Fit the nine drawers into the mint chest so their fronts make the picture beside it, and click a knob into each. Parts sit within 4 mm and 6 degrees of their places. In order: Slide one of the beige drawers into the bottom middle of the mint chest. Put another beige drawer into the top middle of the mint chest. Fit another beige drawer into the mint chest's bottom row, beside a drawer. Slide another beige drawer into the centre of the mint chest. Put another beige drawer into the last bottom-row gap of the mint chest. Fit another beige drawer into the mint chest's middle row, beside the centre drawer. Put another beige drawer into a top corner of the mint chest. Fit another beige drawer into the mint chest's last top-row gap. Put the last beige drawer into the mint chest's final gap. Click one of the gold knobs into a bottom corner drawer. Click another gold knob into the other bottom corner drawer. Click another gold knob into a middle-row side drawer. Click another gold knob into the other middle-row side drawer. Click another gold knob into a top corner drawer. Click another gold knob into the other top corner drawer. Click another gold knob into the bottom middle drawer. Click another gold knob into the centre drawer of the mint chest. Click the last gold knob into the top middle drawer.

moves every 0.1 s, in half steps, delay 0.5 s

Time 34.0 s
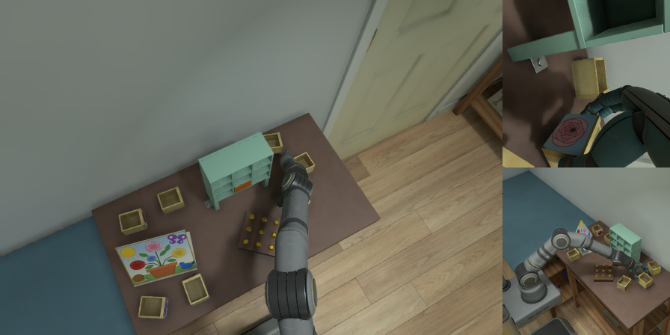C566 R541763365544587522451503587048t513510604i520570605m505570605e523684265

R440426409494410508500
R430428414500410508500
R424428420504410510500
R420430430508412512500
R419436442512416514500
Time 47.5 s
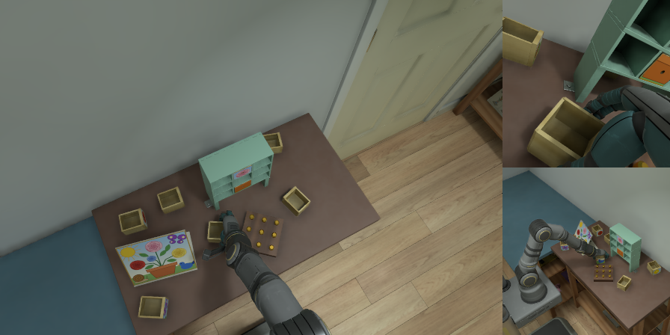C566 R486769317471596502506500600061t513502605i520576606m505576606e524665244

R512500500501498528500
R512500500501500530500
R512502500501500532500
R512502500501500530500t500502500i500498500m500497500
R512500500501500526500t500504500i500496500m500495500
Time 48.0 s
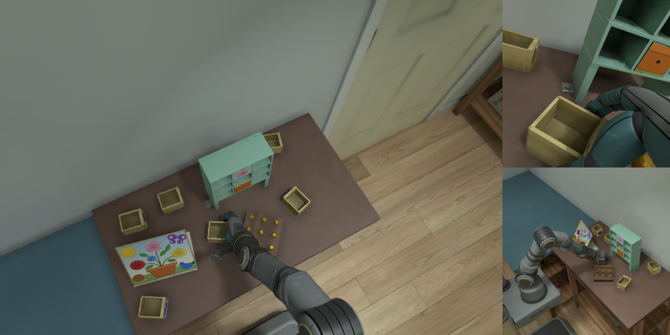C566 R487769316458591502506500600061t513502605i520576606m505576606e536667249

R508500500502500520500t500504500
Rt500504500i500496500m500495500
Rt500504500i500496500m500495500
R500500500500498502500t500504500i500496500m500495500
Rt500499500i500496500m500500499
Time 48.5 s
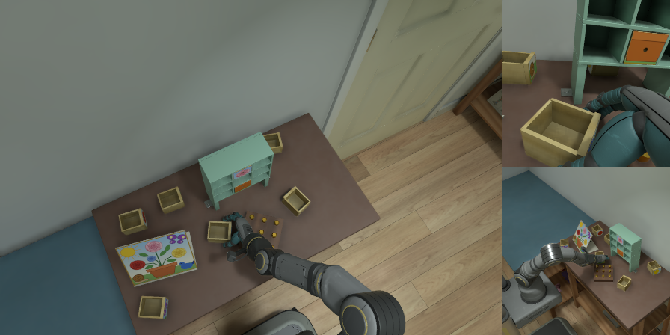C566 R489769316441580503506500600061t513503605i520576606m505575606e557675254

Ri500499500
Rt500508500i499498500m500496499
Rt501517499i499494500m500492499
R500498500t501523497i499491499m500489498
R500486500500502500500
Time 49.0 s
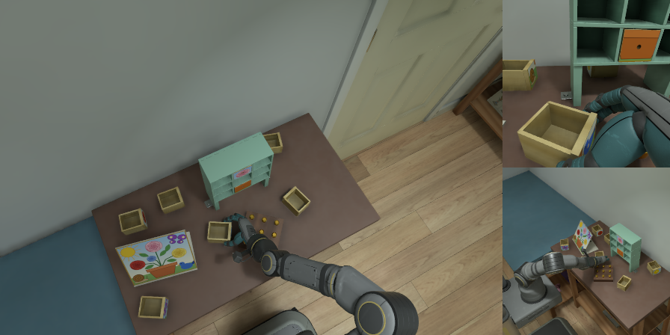C566 R490769316434575504505500600051t513507605i520570606m505569606e565680254

R502470500500504500500t501521497i499489499m499488498
R508458504500516500500
R518452508500530500500
R536450515502548500500
R552450521504560500500
R567456528504568500500
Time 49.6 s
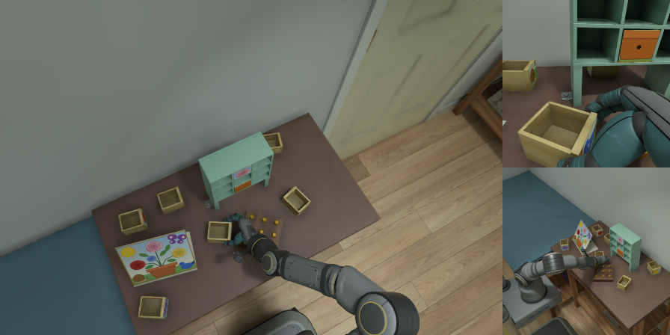C566 R490768316433574503505500600048t513508605i520569606m506569605e565680254

R577462534504570502500
R581468536502568502500
R583470536500564502500
R581474538498562502500
R579478538498558502500
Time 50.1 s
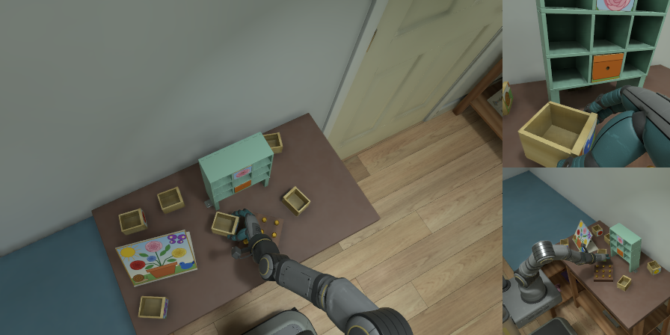C566 R495759319436574520530499595048t513508605i520569606m505568605e555668245

R565484536498552502500e500506514
R549488531498544500500
R523492529500530500500
R503496528500516500500
R496500520t500521497
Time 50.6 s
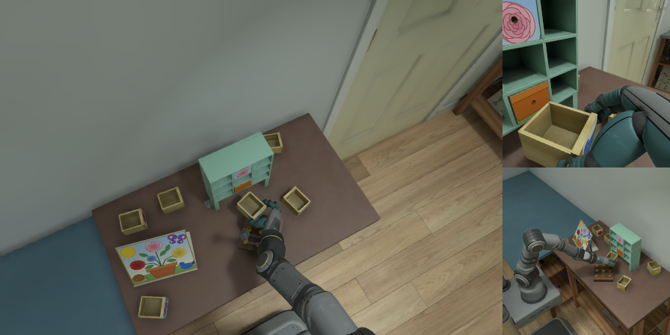C566 R513751327453573549572499570048t513508605i520569606m505568605e543662237

hold
hold
hold
hold
hold
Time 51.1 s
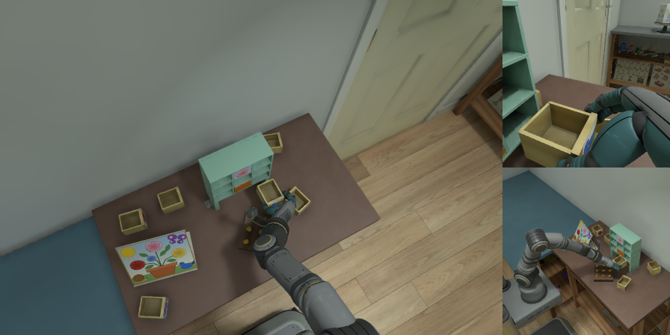C566 R523749334468573561589501546048t513508605i520569606m505568605e543664241

R496496508498498498500
R492494516496498496500
R487496524
R485498528
R483500534
R481500536
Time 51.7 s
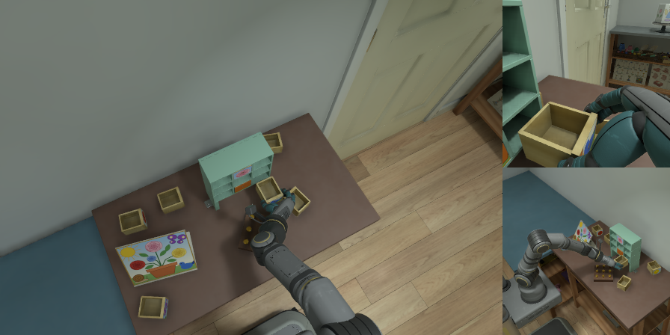C566 R522749335469573561589501545048t512508605i520569606m505568605e544664243

R481500536
R483500534t500516498i500492499m500491498
R487500528t500505500i500497500m500497500
R489500522t500499500i500501500m500501500
Rt500499500i500502500
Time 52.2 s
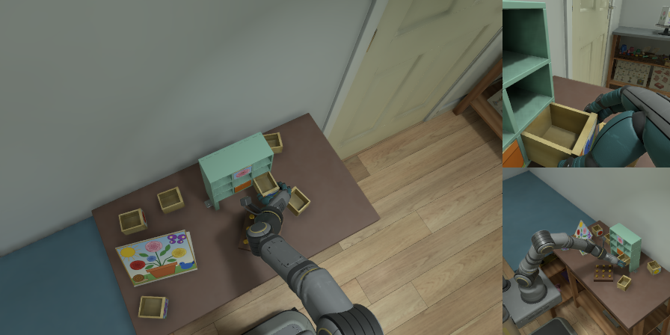C566 R519748341470575559589500546048t512508605i520569606m505568605e544666246

Rm500501500
hold
hold
Rt500496500i500504500m500505500
hold
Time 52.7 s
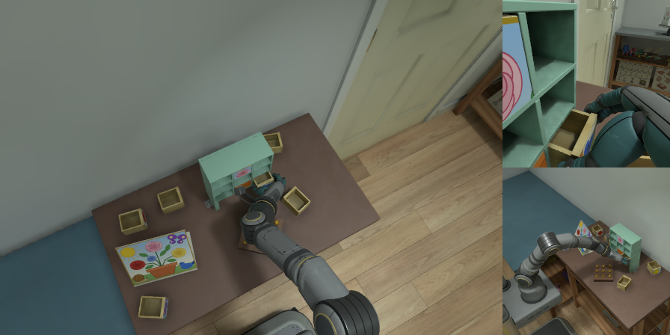C566 R516748347470575559589500546051t512506605i520569606m505569606e544670252

Ri500504500m500505500
Rt501499500
R504500494t501499500i500503500m500502500
R508500482
R513500470
R517498462
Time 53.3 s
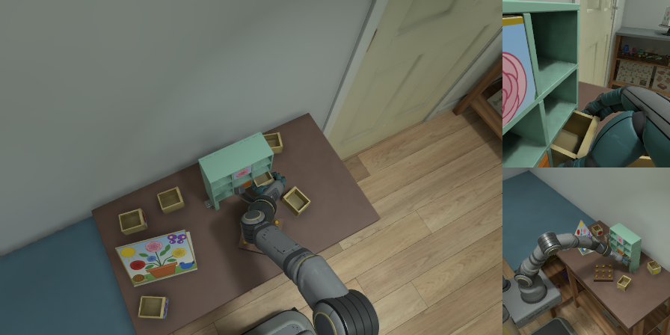C566 R516748347470575559589500546055t512504605i520572606m505572606e544670253

R511502462
R495506468e500492486
R476510479
R466510493500502500500
R464510507
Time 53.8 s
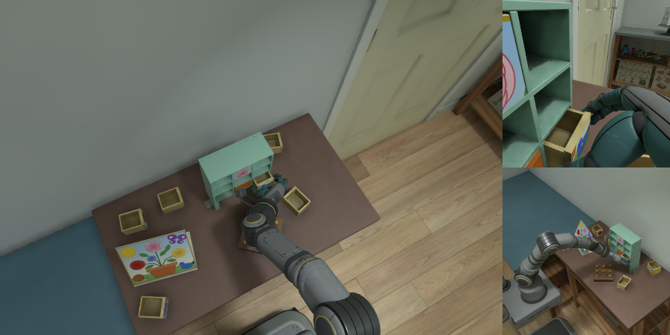C566 R517748346469575559589500546062t513502605i520577606m505576606e544669251

R469506523
R477502531
R483500530
R489498524
R494500516
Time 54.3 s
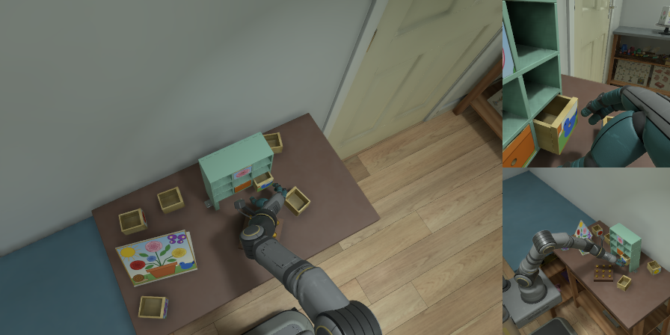C566 R515750339470574559589500546062t513502605i520577606m505576606e543667248

hold
R498500504
hold
hold
R506500490t500497500i501503500m500503500
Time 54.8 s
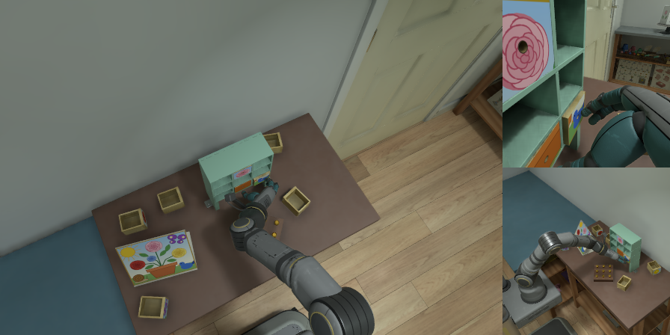C566 R510750344470574560589500545062t513502605i520577606m505576606e542671254

R515500478
R523500475494498494500
R528500481488496486500
R542504493477494475500
R558508501469490467500
R570512504461486463500
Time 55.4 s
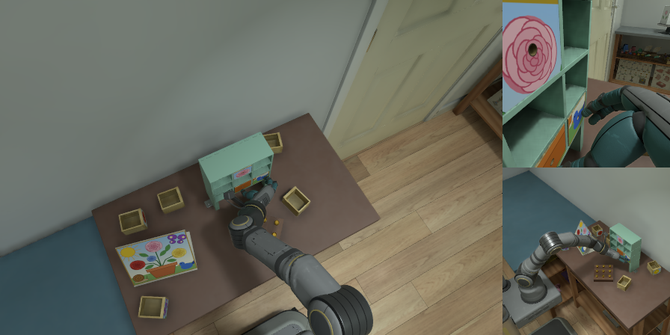C566 R510750345470574560589500545063t513502605i519577606m505576606e542672254

R576514506457482465500
R578516506453482469500e530516515
R576516506453482473500e534522519
R568514506455484477500
R556512505460484483500
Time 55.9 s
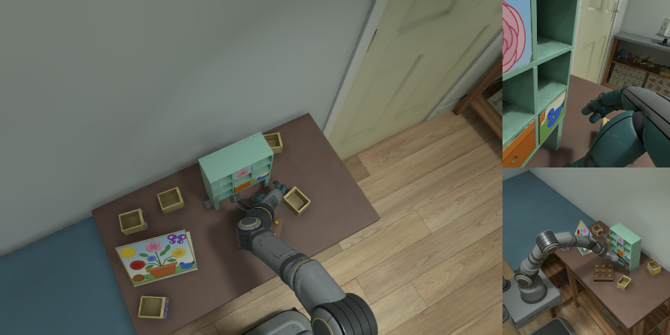C566 R518751341478584550587494549068t513499605i520580606m505579606e543669251

R542512505468486489500
R528514503478488493500
R514510502486492496500
hold
hold
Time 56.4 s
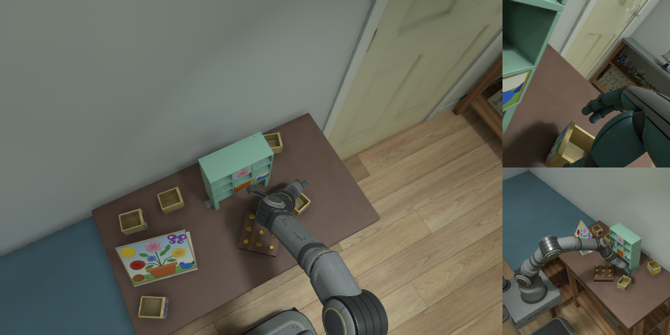C566 R534755341495598517579494562068t513499605i520580606m505579606e549672254

R500500500
hold
R500504500
R500522500
R500546500502500498500t500502500i500499500m500498500
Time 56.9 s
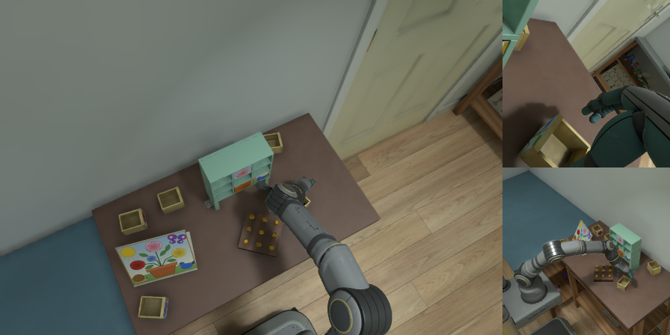C566 R540758341499600500573500568068t513499605i520580606m505579606e552676256

R500558500t500504500i500497500m500495500
R500556500t500504500
R500538500t500504500i500497500m500495500
Rt500504500i500497500m500495500
Rt500504500i500497500m500495500
Rt500504500i500497500m500495500
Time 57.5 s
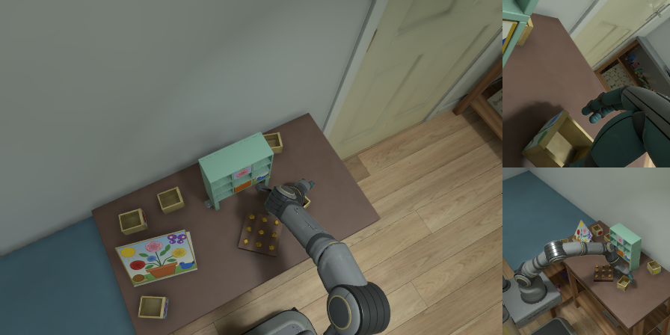C566 R541762341500600500573500568067t513500605i520579606m505578606e552677258

Rt500504500i500497500m500495500
Rt500504500i500497500m500498500
Rt499499500i500496500m501500500
R500500500
Ri500496500
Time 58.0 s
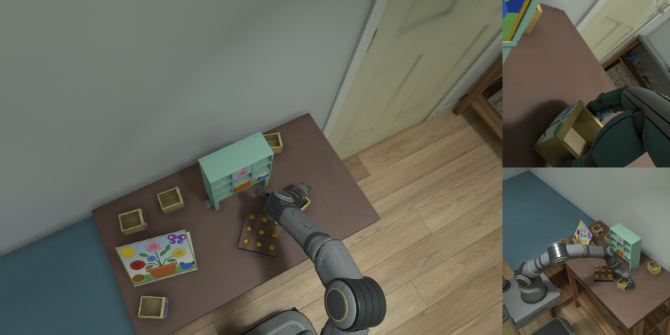C566 R541769341500600501573499568055t513505605i520575606m505571606e551680261

Ri500496500
Ri500496500
Rt500504500i500499500m499497499
Rt501513499i500496499m499494498
Rt502521498i499493499m499490498
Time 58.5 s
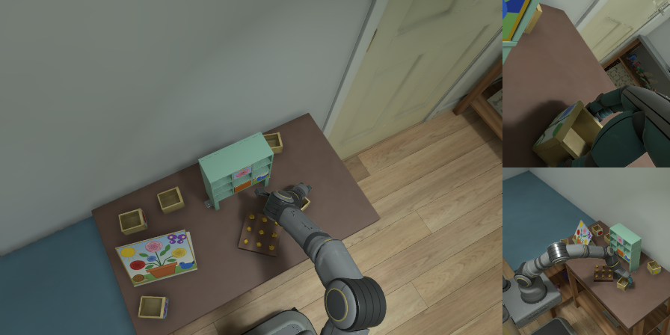C566 R541769341500600501573499568052t513505605i520570606m506570606e551680261

Rt502521498i499491499
R500496500t501522497i499489499m500488498
R500484500i499488499
R502472500500498500500
R506470496498486500500
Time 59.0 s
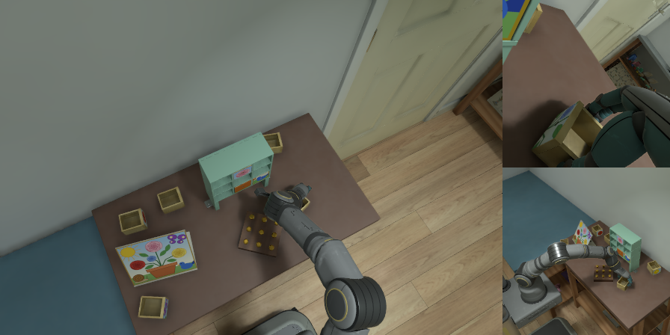C566 R541769341500600501573499568049t513507604i520568605m505568605e551680261

R512476492496470502500
R524484487494450502500
R534490481492436502500
R541494473496426502500
R545498471500422502500
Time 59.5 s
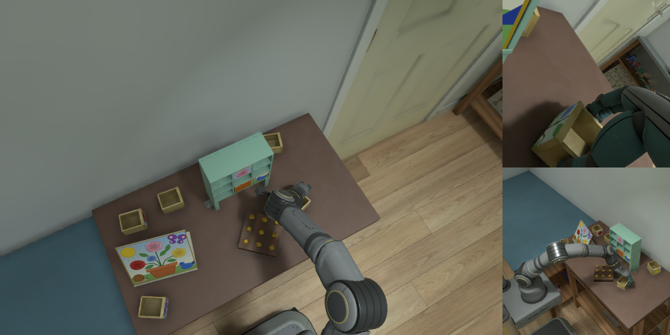C566 R541766341501600501573499569048t513507605i520567606m505567605e551679260

R543502469504426502500
R537506473506436502500
R526510481504452502500
R516516488502468502500
R508524494
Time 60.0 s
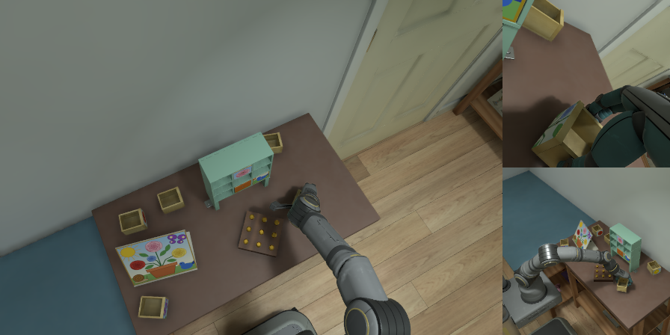C566 R547763337500600497538503592048t513507605i520567606m505567605e558674251

R504528498500494500500
R500522500
hold
R500504500500500500500
hold
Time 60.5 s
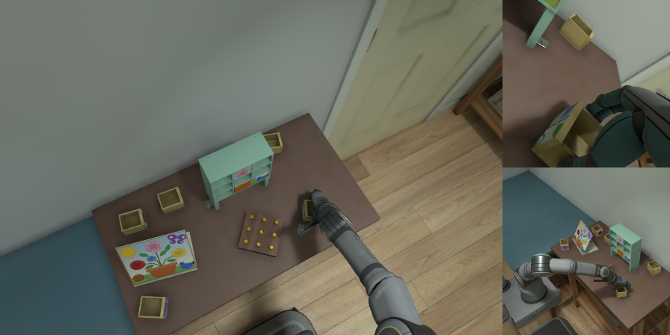C566 R553765332499600500499500600048t513507605i520567606m505567605e570675242

hold
hold
hold
hold
R498500502t500522497
hold
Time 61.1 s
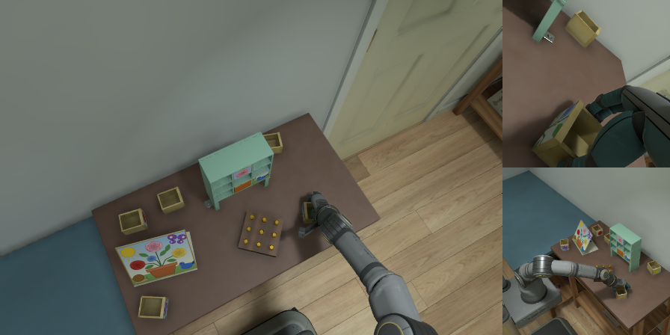C566 R554769332499600500498500600048t512507605i520567606m505567605e571676243

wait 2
Rt500517498i500492499m500492498
Rt500506500i500497500m500497500
Rt500499500i500501500m500501500
Rt500499500i500502500m500501500
Rt500499500i500502500m500502500
Rt500498500i500502500m500502500
Rt500496500i500504500m500504500
hold
Rt501500500i500504500m500504500
hold
R500500500500500498500t501500500i500503500m500503500
R498500500500500494500
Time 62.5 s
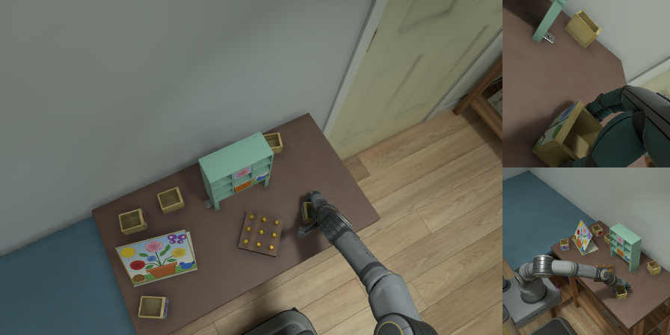C566 R553769332499600500498500600053t512504604i520570606m505570605e571676243

R494500500500500488500
R492500500500500480500
R488500500501500474500e458482515
R484500498501500462500e452484519
R480502498501500452500e451492525
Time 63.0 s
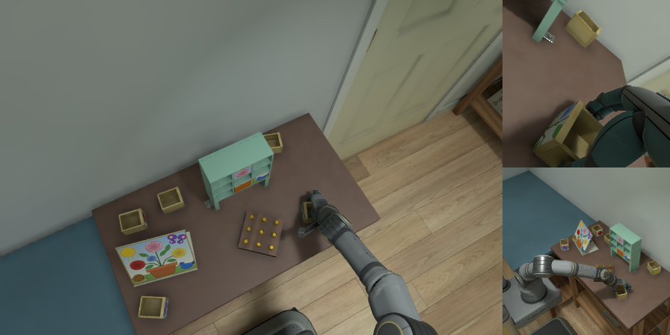C566 R553769332500600500498500600060t513503605i520575606m505575605e570676244

R478502499503498448500e453498529
R478500499503498450500t500503500i500499500m500497500e461504531
R482500500503500460500t500505500i500497500m500495500
R488500500501500470500m500495500
R494500500500500482500t500505500i500497500m500495500
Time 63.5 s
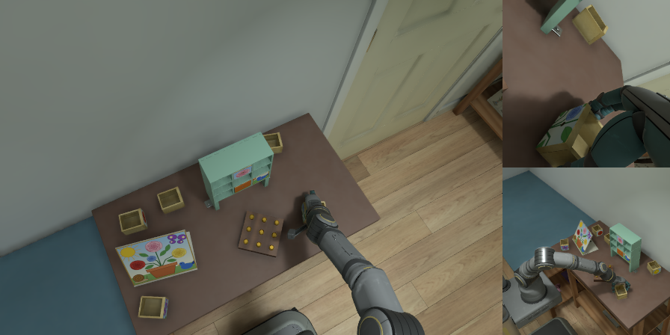C566 R552769331515599500498501600061t513502605i520576606m505576605e563673246

Rt500505500i500496500m500495500
Rm500495500
Rt500499500i500496500m500500499
Ri500496500m500501500
Rt499500500i500501500m500499500
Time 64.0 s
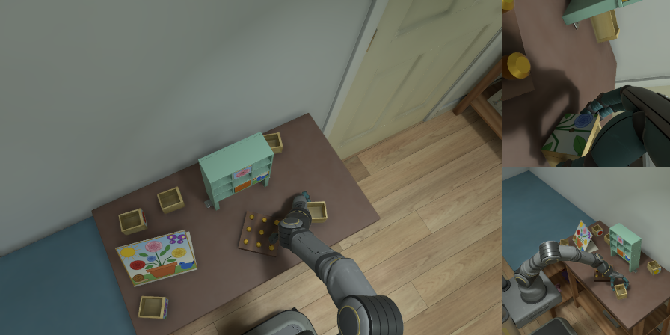C566 R549769331548588501497500600054t513506605i520573606m505571605e555673252

Rt500510500i500498500m500495500
R500498500t501518498i499495499m500491498
R500486500t501523497i499490499m500489498
R498474500500498500500t501521497
R494468500500486500500t501521497i499489499m499488498
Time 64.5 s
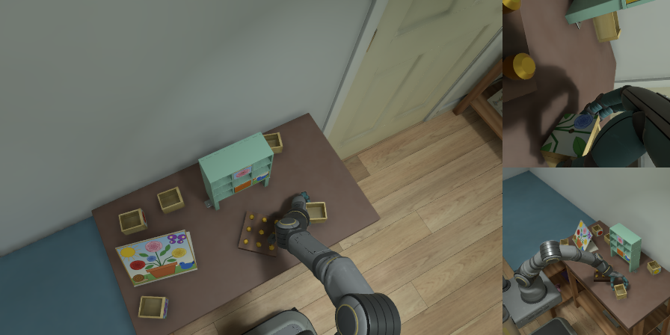C566 R549769331550587501497500600052t513506605i520569606m505571605e554673253

R486472500500472500500m499488497
R474472497500452498500
R460470495500438498500
R450464495498426498500e495472452
R446462493498420498500
R446462493498418498500
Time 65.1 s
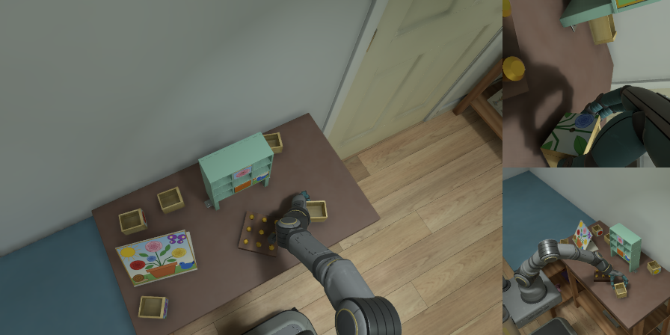C566 R548766331550587503495500600048t513509605i520569605m506569605e553671251

R446460491498418500500
R444460491498418500500
R446458491498420500500
R446456489500418500500
R446454489500418502500
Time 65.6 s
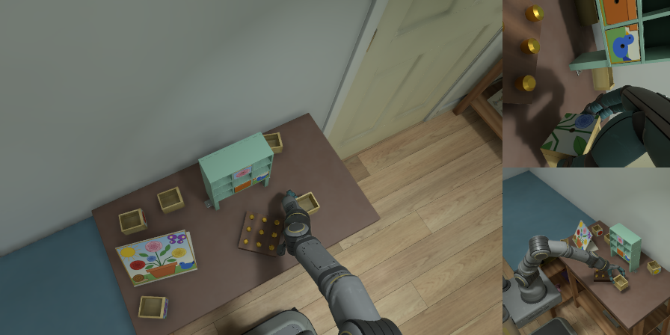C566 R540759331545586525451501587048t513509605i520569605m505569605e552665241

R444450487500416502500e506506510
R444450487500416502500
R444452487502416504500
R450456489502420504500
R458464493500430502500
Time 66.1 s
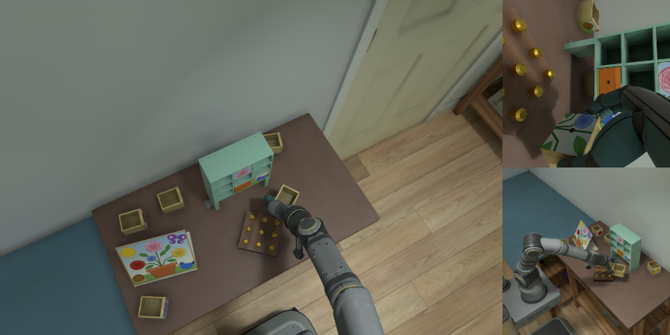C566 R527750330523586546409502542048t513509605i520569605m505569605e550663236

R468474499500444500500
R478486509500464500500
R484494518500482502500
R490498516t500522497m500489498
hold
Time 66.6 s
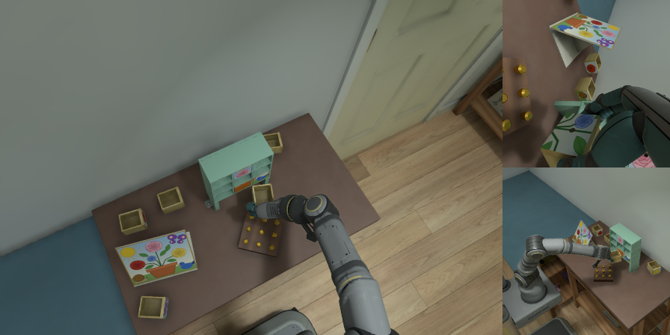C566 R514739327490585551402500481048t513509605i520569605m505569605e553665240

R498498504
hold
hold
R496498508500498498500
R492498516
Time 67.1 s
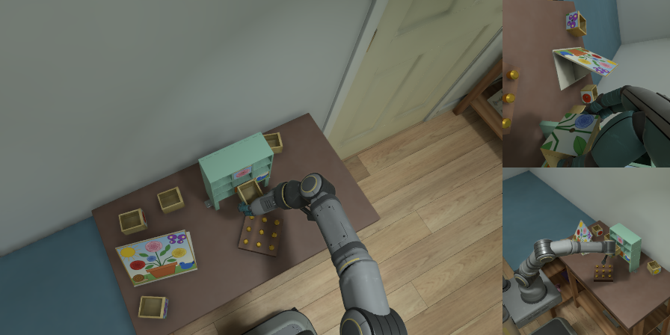C566 R508736328477585547411500455048t513509605i520569605m505569605e555670247

R487498524500498498500
R487500528
R483500532
R483500536
R481500536
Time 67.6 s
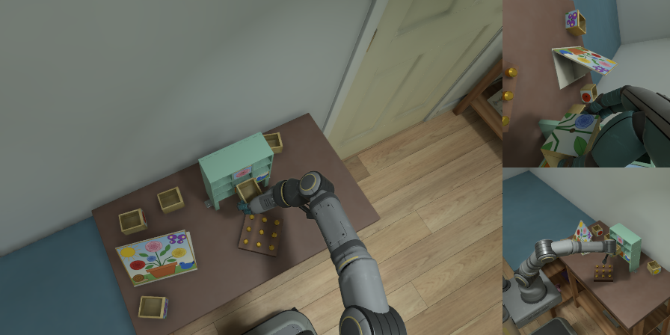C566 R508736329477585547411500455048t513509605i520569605m505569605e554670248

R483500534t500516498i500492499m500491498
R485500528t500506500i500497500m500497500
R490500520t500499500i500501500m500501500
R494500512t500499500i500502500
Rm500501500
